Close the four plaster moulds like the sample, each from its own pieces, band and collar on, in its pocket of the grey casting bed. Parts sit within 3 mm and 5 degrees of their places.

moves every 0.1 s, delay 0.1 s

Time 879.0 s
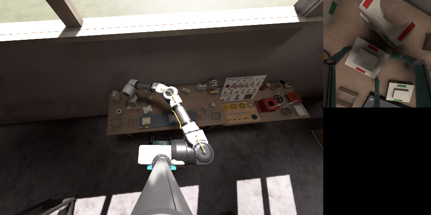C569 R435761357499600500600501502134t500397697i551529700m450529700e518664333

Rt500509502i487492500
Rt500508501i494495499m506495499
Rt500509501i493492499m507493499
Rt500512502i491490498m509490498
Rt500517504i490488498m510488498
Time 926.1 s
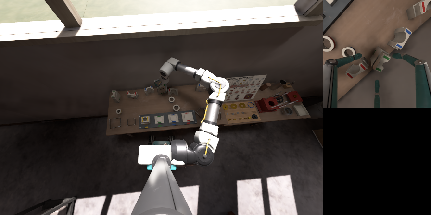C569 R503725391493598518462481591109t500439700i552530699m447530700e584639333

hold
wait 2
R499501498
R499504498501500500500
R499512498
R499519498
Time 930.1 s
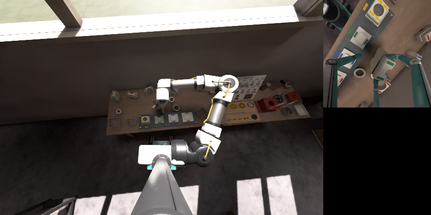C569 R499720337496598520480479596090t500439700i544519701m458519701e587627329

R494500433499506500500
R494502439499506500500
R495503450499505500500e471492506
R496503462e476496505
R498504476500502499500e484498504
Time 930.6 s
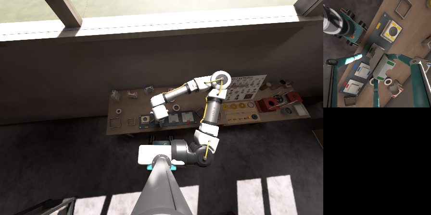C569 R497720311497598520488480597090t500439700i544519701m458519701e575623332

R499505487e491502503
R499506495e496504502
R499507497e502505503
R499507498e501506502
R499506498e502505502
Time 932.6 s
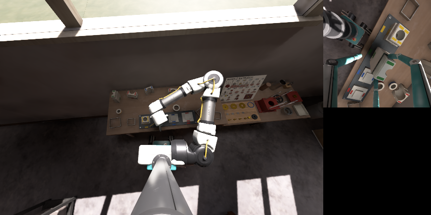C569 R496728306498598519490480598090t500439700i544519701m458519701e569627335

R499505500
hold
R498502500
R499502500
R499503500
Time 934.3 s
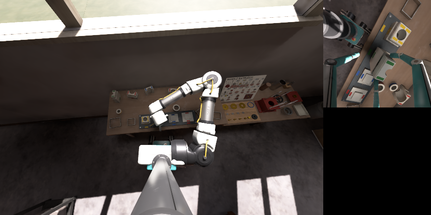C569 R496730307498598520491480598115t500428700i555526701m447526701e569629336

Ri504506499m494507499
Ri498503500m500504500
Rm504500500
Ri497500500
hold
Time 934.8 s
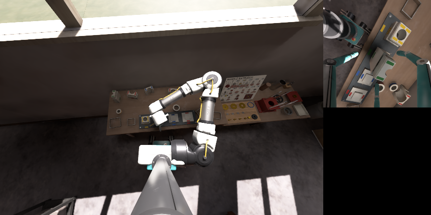C569 R496730307498598520491480598136t500426700i565537700m435537700e569629336

hold
Rm500501500
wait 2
R499494499
R499488499
R499481499
R500477501
R503474508
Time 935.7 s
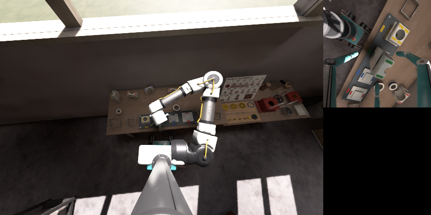C569 R496728307498598520490480598135t500426700i564537700m436537700e570627335

R507474518499501500500
R514475534499502500500
R520478547498503499500
R526483561498504499500e555506480
R530488570498504499500e552509479
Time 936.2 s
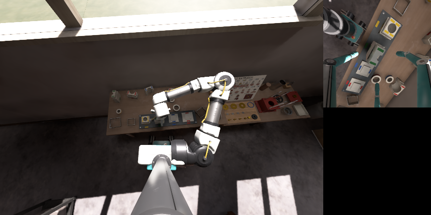C569 R501717317498598518492482598135t500426700i564537700m436537700e583624330

R532495575498504500500e544514481
R533501577498504500500e535517485
R533507577498505500500e527517489
R533512577498505499500
R533515577498504499500
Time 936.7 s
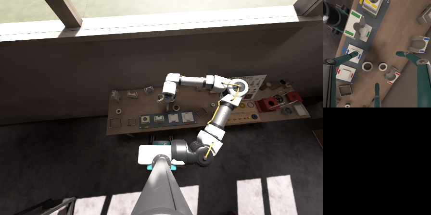C569 R513716347499599514498486599135t500426700i564537700m436537700e600629324

R533518575498504499500
R531521570499504500500
R527523561499504500500
R520524547
R513523533500502500500
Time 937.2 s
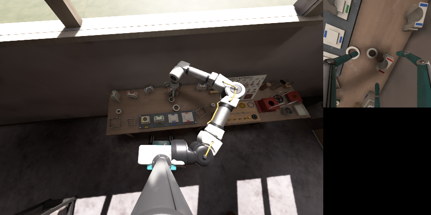C569 R526724378500600510504490599135t500426700i564537700m436537700e601638324

R507523519
R503522508e497509503
R501521502e500508501
R499519499
R499517499
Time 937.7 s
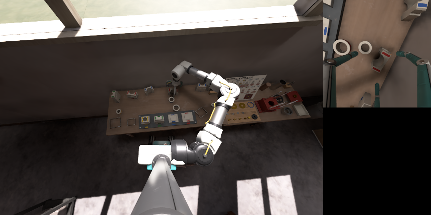C569 R530734387500600509506491599135t500426700i564537700m436537700e599643326

R498513499
R499508499
hold
hold
hold
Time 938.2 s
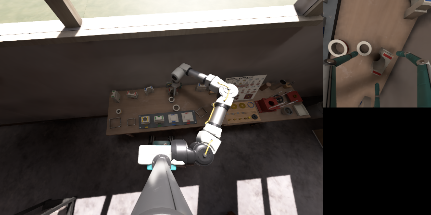C569 R530739387500600510506490599135t500426700i564537700m436537700e599645327

hold
R499501499
R499503499
R500510499501500499500
R500516498
R500521498
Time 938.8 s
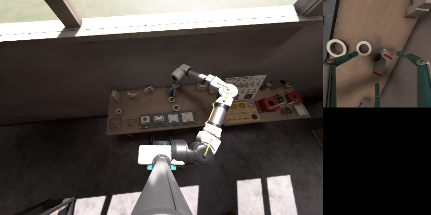C569 R531742387501599510506490599135t500426700i564537700m436537700e598646327

R499522499
R499519499
R499514499
hold
hold
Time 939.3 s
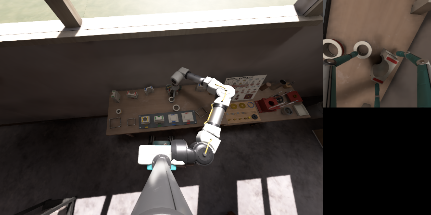C569 R531750387501599510506490599135t500426700i564537700m436537700e598650328

hold
hold
Ri480489501m518490501
Ri479488502m521488502
Ri479488501m521488501
Ri478489499m521489499
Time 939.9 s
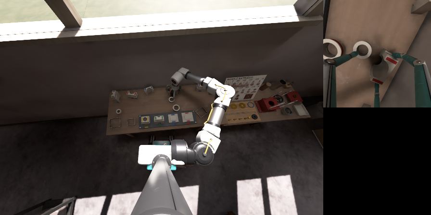C569 R531750387501599510506489599117t500426700i553529701m447529701e598651328

Ri478492499m521491499
Ri479495499m521494499
Rm521497500
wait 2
R499492498500501500500
R500483498500502500500
R501469495500506500500
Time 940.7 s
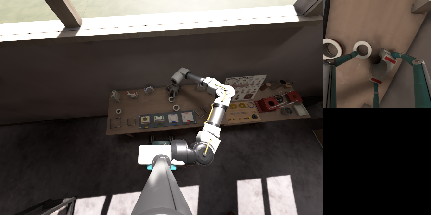C569 R531750386501599510506490599115t500426700i552525701m447526701e598650328

R502457492500510500500
R504455486500517500500
R507460481500523500500e512477490
R510468477500529500500
R511474474500532500500
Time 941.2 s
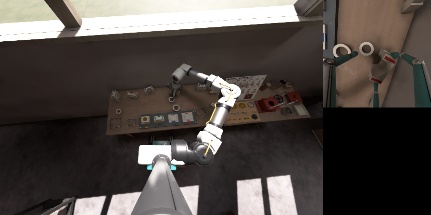C569 R533736383503599510523490597114t500426700i553525701m447526701e601643325

R512480473500534499500
R513485473500535499500
R513488473500536499500
R513491472500536500500
R512493472500536500500e512494489
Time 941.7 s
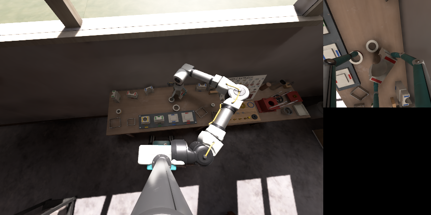C569 R538728372507599508566489574114t500426700i553525701m447526701e607638320

R512495472499536500500
R512496472499535499500
R512497472500535499500
R512499472500535499500
R513500472500536500500
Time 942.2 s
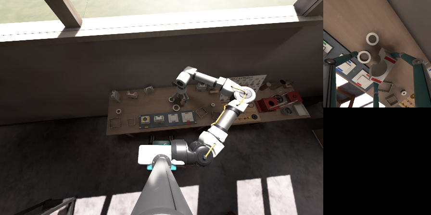C569 R544727361510599503594490532114t500426700i553525701m447526701e612636316

R513500472500536500500e515501485
R513500473500536499500e515500485
R512500473500536499500e516502484
R512501473499536499500e517503483
R513502472499535500500e519505480
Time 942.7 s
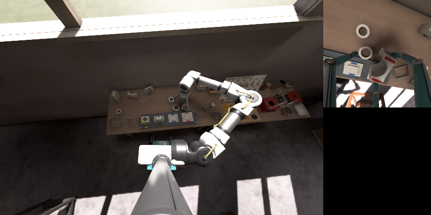C569 R550727349510599498598489481114t500426700i553525701m447526701e618636310

R513502472500535499500e519503479
R513502472500535499500e519505478
R513502472500536499500e520506476
R513502472499536499500e520506475
R513502472499536500500e522507471
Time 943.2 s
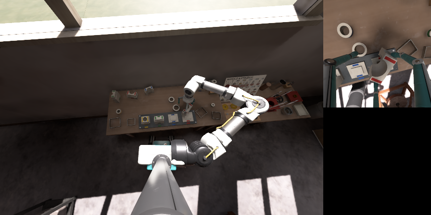C569 R556729338508599493576489435114t500426700i553525701m447526701e626637301

R513503473500535499500
R513503473500535499500
R512504475500532499500
R510504477499529500500
R508504481499523500500
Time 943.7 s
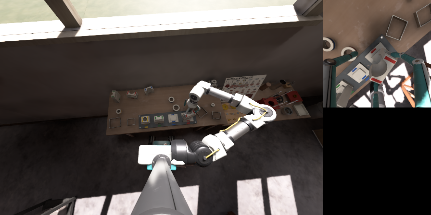C569 R561731327504599490534489407114t500426700i553525701m447526701e633641291

R505505486499518500500
R503505491500511499500
R501506495500506499500
R500506497
R499507498
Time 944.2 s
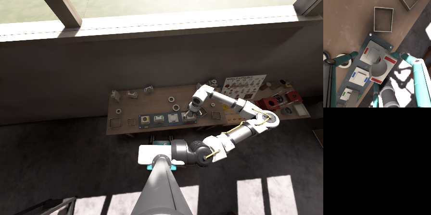C569 R564734322501599489510489401114t500426700i553525701m447526701e637644285

R499507499
R498506499
R498505499
R499503499
R499502499
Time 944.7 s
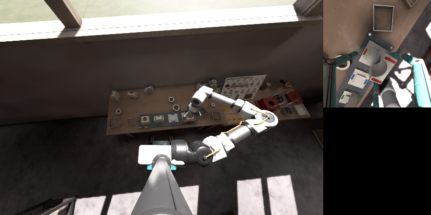C569 R564737321501599489510489401114t500426700i553525701m447526701e636645285

hold
hold
hold
hold
R499499501499500501500
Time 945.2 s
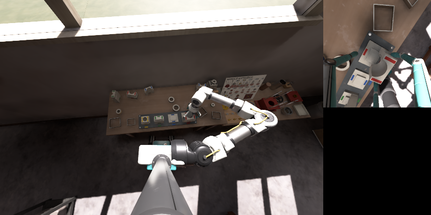C569 R564738322501599489510489401114t500426700i553525701m447526701e636645285

R500500503
R500502504
R499503504499500500500e501499500
R498504502e499499502
R498504501
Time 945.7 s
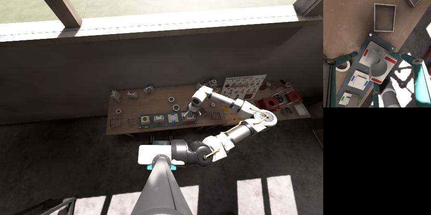C569 R564740323500599488510488401114t500426700i553525701m447526701e636645286

R499505500
R499505500
R499503501
R499501501
R498501500
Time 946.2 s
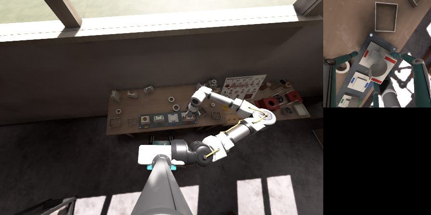C569 R564742324500599487510487401114t500426700i553525701m447526701e635645287

R498503499
R498503499
R499502499
hold
R499498499
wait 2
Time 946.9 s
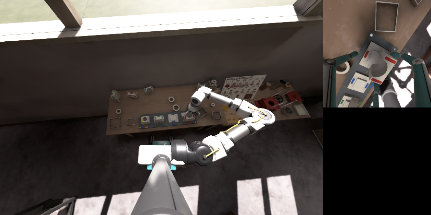C569 R564743324500599487510487401115t500426700i553525701m447526701e635646288

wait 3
Ri489498500m511498500
Ri514508499m485508499
Ri519511498m481511498
Ri521512497m479512497
R499500499i505505499m495505499
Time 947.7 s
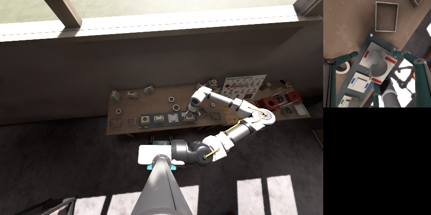C569 R564743324500599487510487401133t500426700i564532700m435533701e635646288

Ri495501500m505500500
Ri492499501m508499501
Rm506499500
hold
Ri499500500
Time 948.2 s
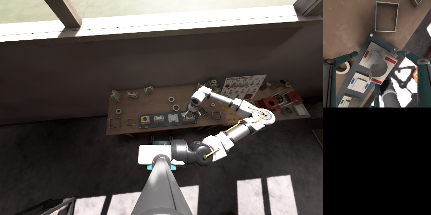C569 R564743324500599487510487401136t500426700i565537699m435537700e635646288

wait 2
R499491499
R498483499
R495469500501500500500
R490459501
R477455503502500500500
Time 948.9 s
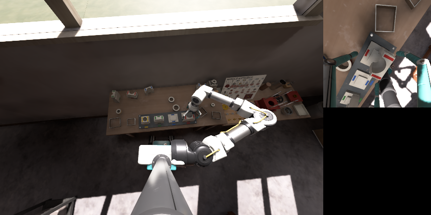C569 R563737324500599488510488401135t500426700i564537699m436536700e636645287

R462458506504500500500e485478522
R443464509506500500500
R430469512507500500500
R429474512507500500500
R436479510506500501500e459478542
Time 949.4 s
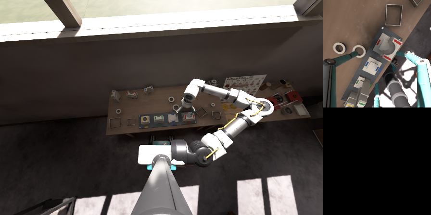C569 R544721328501600495510495401135t500426700i564537699m436536700e627635299

R453484507
R470488503503501501500
R484492501
hold
hold
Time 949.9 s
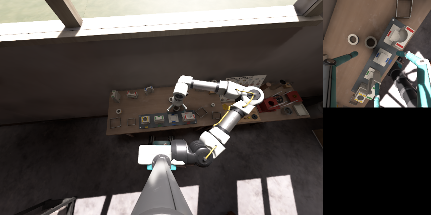C569 R529716331500600500509500400135t500426700i564537699m436536700e614628312

R499499499
hold
hold
B499502500
B497509500
B493520500
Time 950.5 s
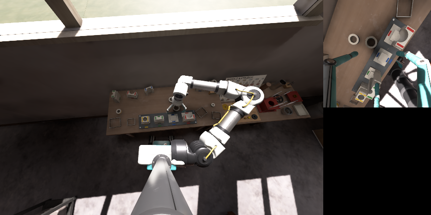C569 R528716331499600500509500400135t500426700i564537699m436536700e614628312

B489531500
B485540500
B483547500
B480553500
B478557500
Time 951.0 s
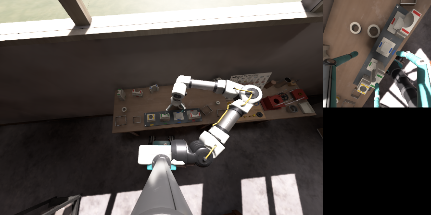C569 R525716331500600500509500400135t500426700i564537699m436536700e608627314

B477560501
B477562501
B477561500
B478559500
B480555500
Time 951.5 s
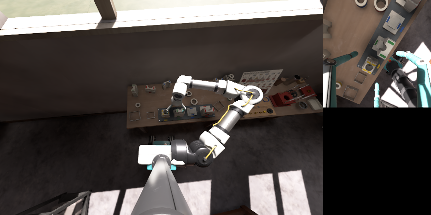C569 R528716331500600500509500400135t500426700i564537699m436536700e612628313

B482550500
B484542501
B487534501
B491525500
B495515500
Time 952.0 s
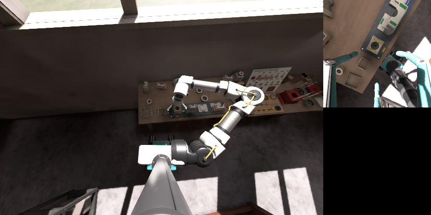C569 R531716331500600500509500400135t500426700i564537699m436536700e617628312

hold
hold
hold
hold
hold
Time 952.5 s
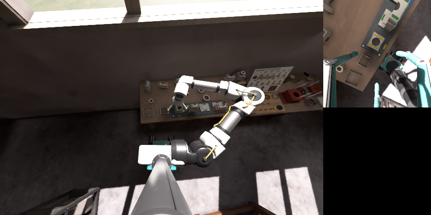C569 R530716331500600500509500400135t500426700i564537699m436536700e616628311

hold
hold
hold
hold
hold
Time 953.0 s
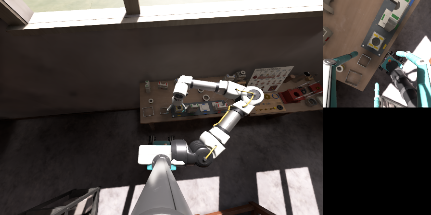C569 R529716331500600500509500400135t500426700i564537699m436536700e614628312

R497506499
R494514500
R483524502
R470530506
R455536509
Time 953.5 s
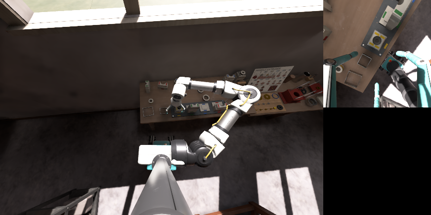C569 R525721332500600500509500400135t500426700i564537699m436536700e612630315

R446539510e448516539
R449542509e452517534
R460543507e459520526
R476542503e477523516
R489541501
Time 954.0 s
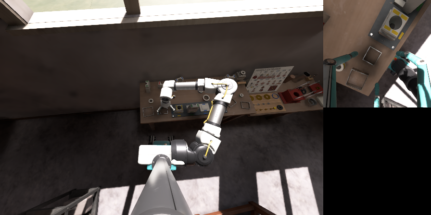C569 R508738335500600499509499400135t500426700i564537699m436536700e592636329

R496537499
R499533499
R499527499
R499521499
R499512499
